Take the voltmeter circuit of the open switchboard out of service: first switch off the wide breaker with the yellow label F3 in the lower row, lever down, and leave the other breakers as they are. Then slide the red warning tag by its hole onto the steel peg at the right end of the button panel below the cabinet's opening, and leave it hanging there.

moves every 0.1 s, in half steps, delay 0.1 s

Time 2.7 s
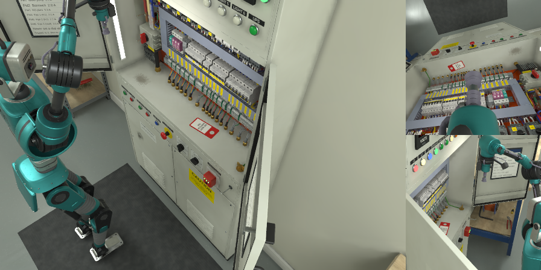C550 R421659495500600500434500575040e405649434

hold
R507510503501500498500
R518524508504500495500e525512491
R533542514508500492500e550526484
R548560520509500489500e564538482
R556570526513500486500e561540480
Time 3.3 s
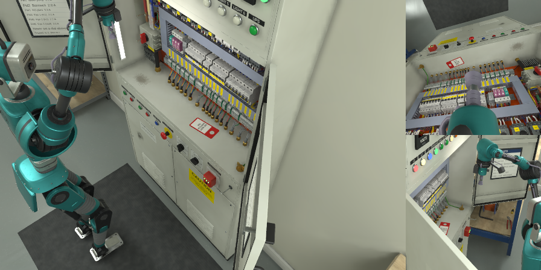C550 R427666497505600504434500575040e411652432

R560576528513500484500e551536482
R562574528513500484500e540534482
R566572530515500485500e536530491
R570570534513500484500e534530501
R572560535513500484500e530528506
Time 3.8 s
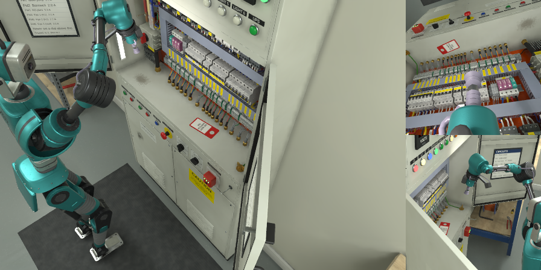C550 R444687505519597516434500576040e424661429

R578552537513500486500e527526514
R582544541513500486500e524526521
R585534545513500484500e522526531
R589526546513500486500e521528537
R587518546512500488500e516526544
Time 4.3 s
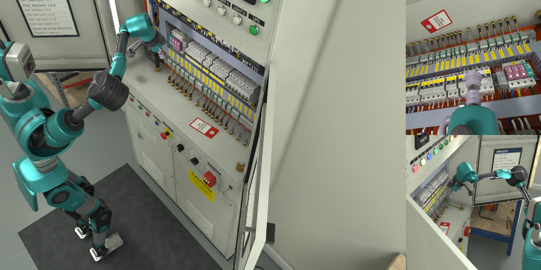C550 R466699517532591528434500575040e431669434

R583522544509500489500e517530548
R568506535509500489500e507520540
R549510527506502492500
R528500516505502493500
hold
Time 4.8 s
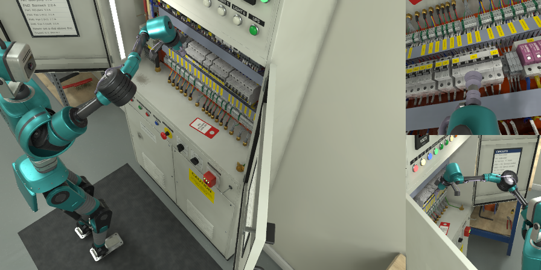C550 R484703527540585534435500576040e435676446

R502500501
hold
R500500500
R505508504
R512520512
R517528516
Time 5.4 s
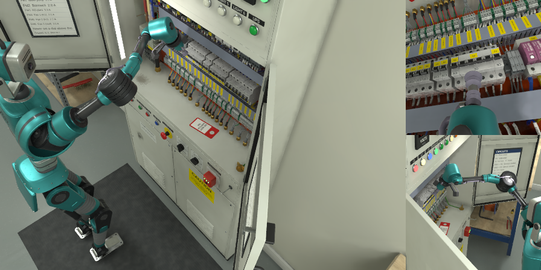C550 R486704528540585534435500576040e435677447

R519528517
R516526513
R512524512500498500500
R511522511
R509520508
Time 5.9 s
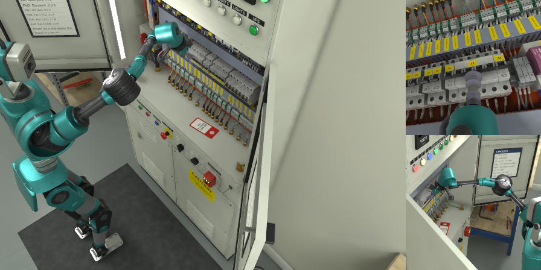C550 R490712532540585535434500575040e436682452

R508520506
R508520506
R507522505
R503524503
R502528501e503502497
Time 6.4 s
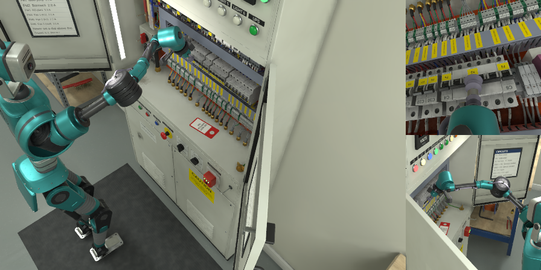C550 R492717533540585535434500575040e437685455

R501532503
R503532503
R503532503
hold
hold
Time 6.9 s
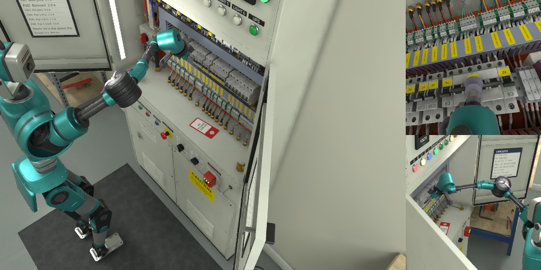C550 R491720533540584535434500575040e438685453

R504506502
R490498487
R476492470497498501500
R477516451493490501500
R488546441486480503500
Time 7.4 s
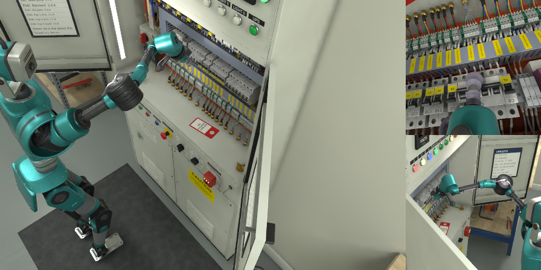C550 R488720529540585535433501574040e439683448

R502570440481472503500e516518452
R512580442480470502500e515524461
R517580444478470501500
R524580447478470501500e520548478
R531574452478470501500e519552486
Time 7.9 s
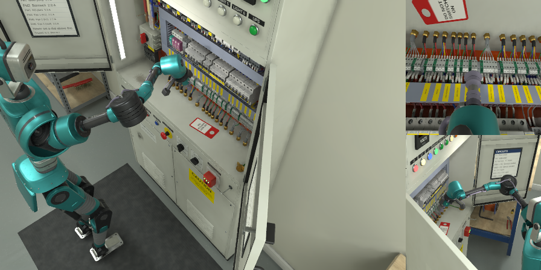C550 R490740513530591528416512552040e443689436

R532572455478470501500e513542495
R531572457480468502500e510534502
R535570458480468500500e508534508
R534568460480470500500e508534512
R531564463480474500500
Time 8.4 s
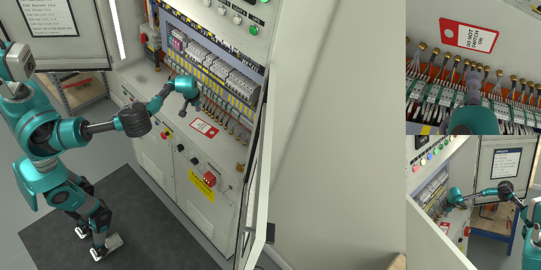C550 R500759500522596517404518522040e447700434

R523552471485480500500
R517530481489486500500
R508516491494492500500
hold
hold
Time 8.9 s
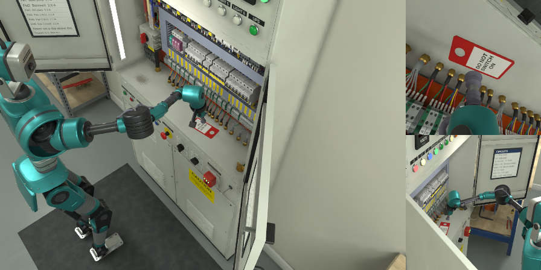C550 R504769495520597510402520506040e448707437

hold
R506518502498500504500
R513536505497500507500
R517554507495498511500
R517560507495498511460
R510554507
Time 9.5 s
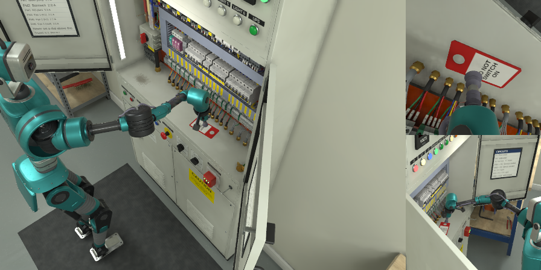C550 R507778496514599507401514505040e448713444

R503542503
R500530500498500499500
R501522498
R500512500
hold
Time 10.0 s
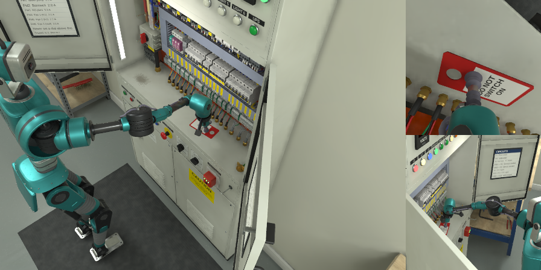C550 R508787496513599506401512504000e446721451

hold
R496486498501498498500e505476483
R491464492500496494500e511454459
R485444474499490487500e513438423
R477438456497484481500e511446398
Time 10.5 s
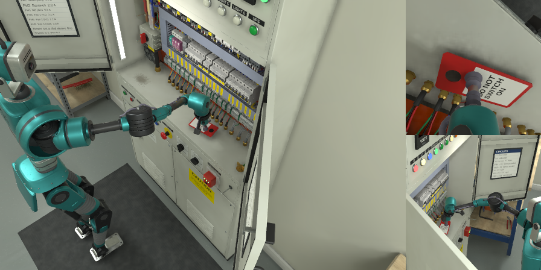C550 R507781495516599506401516502000e447717447

R474462439494480478500e503474384
R475482431496478474500e494498380
R474498428496478474500e485514385
R475500426496476472500e479524391
R477504425495476472500e471528399
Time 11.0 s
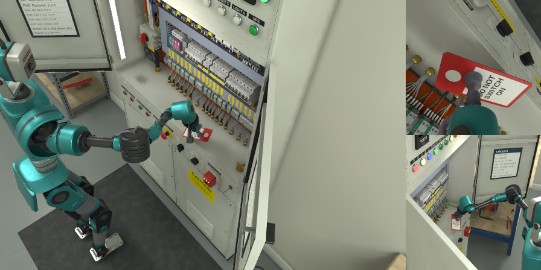C550 R500774477537592507409538482000e447711416

R479506426495476472500e464532405
R484508430495476472500e460532414
R490516431495478472500
R498520434495478472500
R500524437496476472500
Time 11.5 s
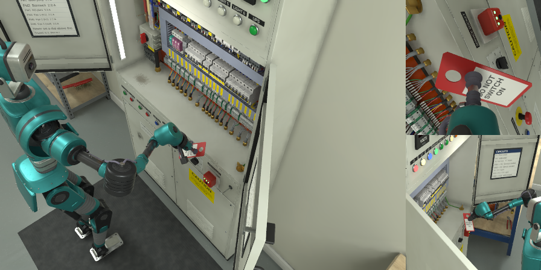C550 R496777457559580514429559462000e438719391

R506530440496476472500
R512534440495478472500
R517540444495478472500
R520542448495476472500
R520542452496478472500
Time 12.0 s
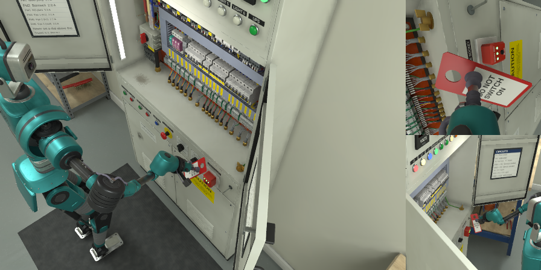C550 R499786440573563525457572446000e428722379

R521542457497480477500
R521542461496480479500
R523544462494480478500
R523544460494482478500e520520526
R524546458497480477500e520530530
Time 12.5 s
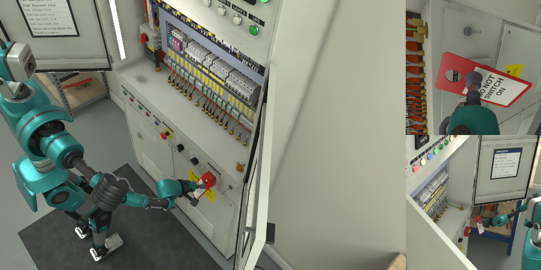C550 R505798428580547538485576437000e430725382

R523546460497480477500
R520536469496484483500
R513522479498490488500
R505512489499494493500
R502504496
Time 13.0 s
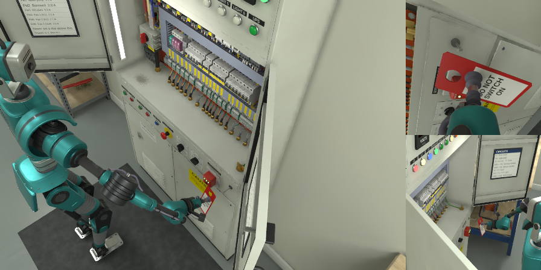C550 R510808420580535548507575435000e435733390

hold
hold
R513502499
R527504498
R530506500501500498500
R530504500
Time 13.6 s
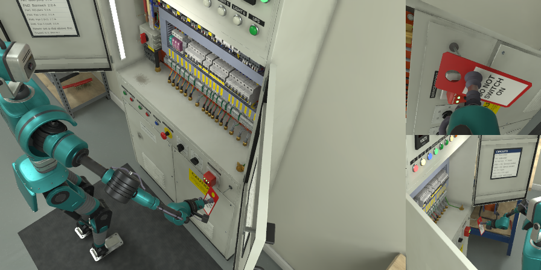C550 R514808419580534549508575435000e437735393

R532506502
R532506507
R527508514
R523512518
R523514518
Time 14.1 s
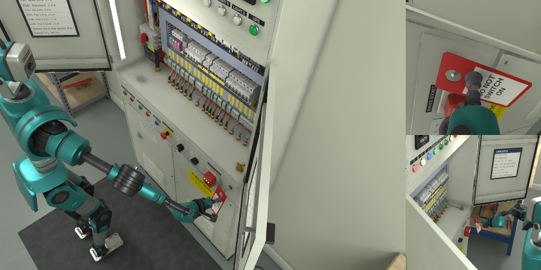C550 R522810422580533549508576435000e439742402

R525514519
R523512518
R519508517
R511504511
hold
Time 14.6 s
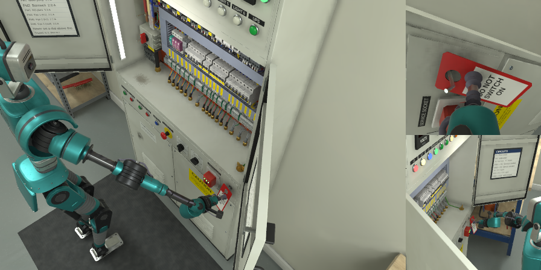C550 R528813427580534549508575435000e439753415

hold
hold
R500500500502500501530
hold
R500500500500500500500
hold
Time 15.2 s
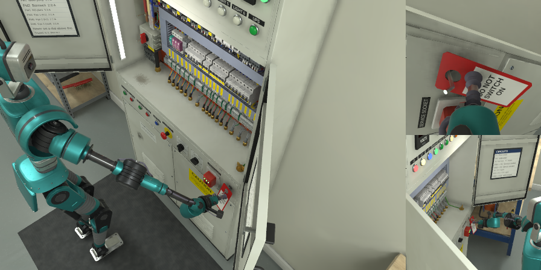C550 R528813427580533549508576435000e438754416

hold
hold
hold
hold
R493500495
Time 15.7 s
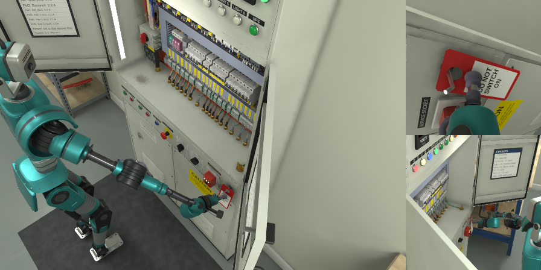C550 R528813427581533549508576435040e438754416

R481498488
R464496478
R444494468
R429490461
R424488459
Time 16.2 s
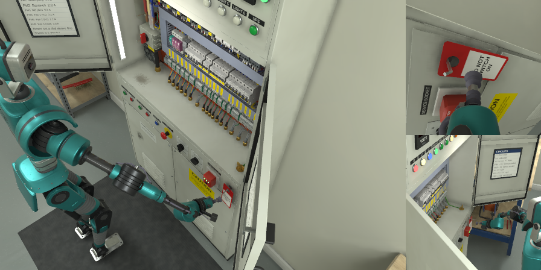C550 R520813422581533549508576435040e439744403

R435490464
R453494473
R472498484
R488500493
hold
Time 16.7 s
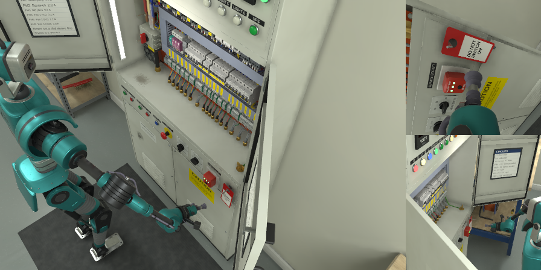C550 R506810414581533549508576435040e433735388

hold
hold
R500500500
hold
hold
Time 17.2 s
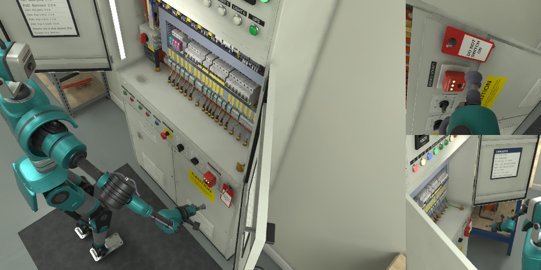C550 R505810413581533549508576435040e433735388

hold
hold
hold
hold
hold
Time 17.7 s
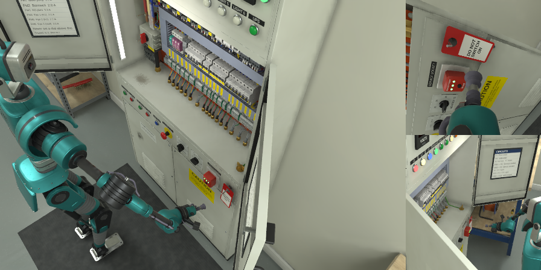C550 R505810413581533549508576435040e433735388

hold
hold
hold
hold
hold
